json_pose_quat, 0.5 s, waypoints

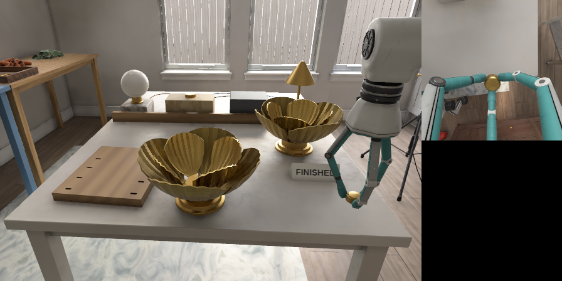R 293 -631 73, 1 -1 -100, -68 -73 0, 24, tips 0 -18 199, 17 10 199, -16 9 199. Base. Camera -160 -340 418, 90 -1 -43, -2 -100 -1
{"arm": {"position": [0.293, -0.631, 0.073], "rotation": [0.002, 0.930, -0.367, 0.004], "gripper": 0.024, "thumb": [0.000, -0.018, 0.199], "index": [0.017, 0.010, 0.199], "middle": [-0.016, 0.009, 0.199]}, "base": [0.000, 0.000, 0.000]}

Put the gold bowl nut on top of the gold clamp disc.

{"arm": {"position": [0.324, -0.531, 0.155], "rotation": [0.001, 0.998, 0.066, 0.001], "gripper": 0.009, "thumb": [0.000, -0.010, 0.197], "index": [0.005, 0.003, 0.195], "middle": [-0.005, 0.003, 0.195]}}
